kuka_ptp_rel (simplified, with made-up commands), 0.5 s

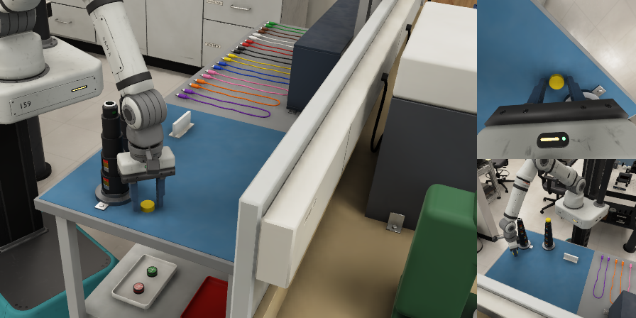R joints 1 49 98 0 33 23, 624 -14 17, 0 0 -100, -41 -91 0, 43. Torso joints 544. Base. Camera 1400 -607 732, -56 64 -52, 72 69 6

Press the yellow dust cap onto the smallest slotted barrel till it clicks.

PTP_REL {A1 0.03, A2 0.20, A3 0.04, A4 0.01, A5 -0.19, A6 -0.05}
GRIP(18.0)
